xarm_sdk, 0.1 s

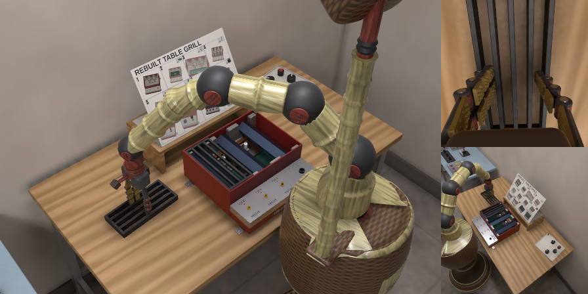R 630 310 35, 0 -1 -100, -100 5 0, 63. Base. Camera -389 1013 1503, 48 -53 -70, -74 -67 0
arm.set_servo_cartesian([629.7, 310.0, 35.2, 179.8, -0.4, -93.1])
arm.set_gripper_position(406)
base.move(0.0, 0.0, 0.0)

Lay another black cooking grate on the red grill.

arm.set_servo_cartesian([629.5, 309.9, 35.2, 179.8, -0.4, -93.1])
arm.set_gripper_position(319)
